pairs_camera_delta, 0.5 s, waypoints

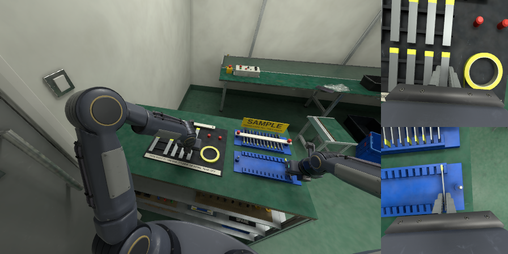R 460 214 651, 8 45 89, 97 16 -17, 8. L 3 118 748, 9 44 89, 96 19 -19, 19. Base. Camera 636, 0 -72 -70

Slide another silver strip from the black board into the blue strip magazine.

R: position x=-26 y=-37 z=-28 rotation rx=-0.8 ry=-3.3 rz=+5.5 grip=+7 | L: position x=+34 y=-17 z=-27 rotation rx=-4.8 ry=+3.4 rz=-5.8 grip=-19 | base forward=+0 left=+0 turn_left=+0.0
